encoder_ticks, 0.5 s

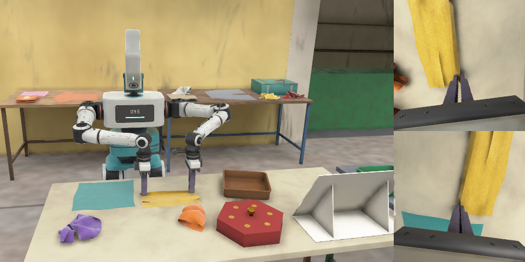R joints 85 6 -88 74 -95 90 -21, 490 15 819, 0 0 -100, 100 -1 0, 2. L joints 100 44 -109 93 96 -77 -43, 497 241 820, 0 0 -100, -100 1 0, 8. Torso joints 285. Base. Camera 2008 -117 1606, -93 23 -30, 23 97 4
3012,2120,1043,2894,962,3070,1806,2,3181,2550,807,3111,3144,1169,1558,8,285,0,0,2048

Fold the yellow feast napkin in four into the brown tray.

3060,2105,1072,2851,996,3114,1776,4,3222,2531,836,3069,3182,1105,1533,5,286,0,0,2048
